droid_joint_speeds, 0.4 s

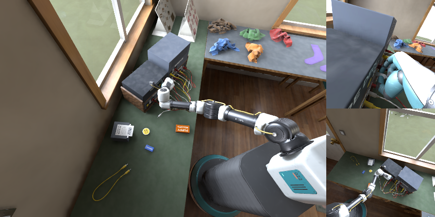R joints 23 51 42 -14 -85 127, 252 -827 145, -4 -53 -85, -81 -47 34, 0, tips 16 36 106, 18 56 109, 7 45 63, -10 43 56, -22 42 51. Torso joints 345. Base. Camera 577 -193 1054, -22 -43 -88, -91 40 3

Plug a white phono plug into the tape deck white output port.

[0.25, -0.05, -0.31, -0.19, 0.14, 0.01, 1.00, 0.000, 0.000, 0.000, 0.000, 0.000, 0.000, 0.000, 0.000, 0.000, 0.000, 0.000, 0.000, 0.000, 0.000, 0.000, 0.000, 0.000, 0.000, 0.000]
